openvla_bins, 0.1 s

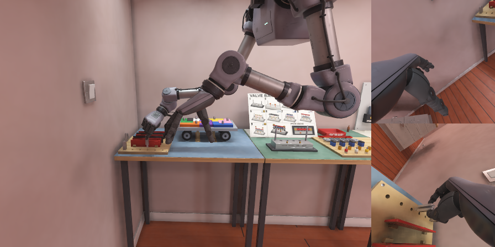R -198 67 1131, -49 84 23, -27 11 -96, 3, tips 14 32 124, 21 58 126, 5 44 64, -12 41 57, -27 39 52. L 14 43 619, 1 99 15, 100 0 -9, 96, tips 15 12 123, 26 -105 124, 5 -106 125, -16 -106 122, -40 -102 103. Base. Camera 415, 0 -97 -24

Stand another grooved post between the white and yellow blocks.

128 117 125 128 128 128 0 128 128 128 128 128 128 128 128 128 128 128 128 128 128 128 128 128 128 128 128 128 255 128 128 128 128 128 128 128 128 128 128 128 128 128 128 128 128 128 128
